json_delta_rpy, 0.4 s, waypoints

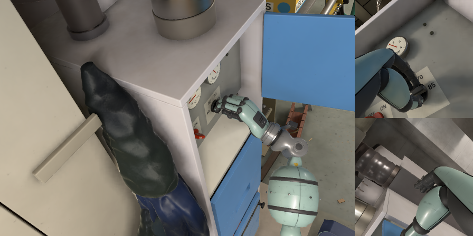R 442 -205 1510, 59 80 -7, 80 -60 -7, 96, tips 15 -12 123, 21 106 124, 4 106 125, -13 107 122. L 664 154 1276, 96 5 -27, -27 -1 -96, 18, tips 15 -30 124, 21 -64 125, 4 -63 125, -12 -63 122. Camera 314 633 1897, 53 -44 -73, -77 -61 -19

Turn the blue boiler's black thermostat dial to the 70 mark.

{"right": {"position": {"x": 0.0, "y": 0.2, "z": 0.2}}, "left": {"position": {"x": -0.9, "y": 0.3, "z": 0.4}, "rotation": {"roll": 5.1, "pitch": 0.0, "yaw": 0.0}, "grip": 0.09, "thumb": {"thumb_x": 0.1, "thumb_y": -4.3, "thumb_z": 0.0}, "index": {"index_x": 0.0, "index_y": 6.7, "index_z": 0.1}, "middle": {"middle_x": 0.0, "middle_y": 5.2, "middle_z": -0.3}, "ring": {"ring_x": 0.0, "ring_y": 7.9, "ring_z": 0.1}}}
